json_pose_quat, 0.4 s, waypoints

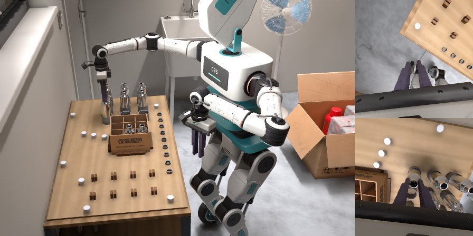R 524 -471 160, -1 0 -100, -34 -94 0, 27. L 363 239 206, 0 0 -100, 36 -93 0, 20. Base. Camera 1030 1347 1145, -39 -76 -51, -89 46 0
{"right": {"position": [0.524, -0.471, 0.160], "rotation": [0.000, -0.985, 0.173, 0.004], "gripper": 0.027}, "left": {"position": [0.363, 0.239, 0.206], "rotation": [0.000, 0.983, 0.181, 0.000], "gripper": 0.020}, "base": [0.000, 0.000, 0.000]}

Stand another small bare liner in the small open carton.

{"right": {"position": [0.526, -0.457, 0.248], "rotation": [0.000, -0.985, 0.172, 0.004], "gripper": 0.023}}
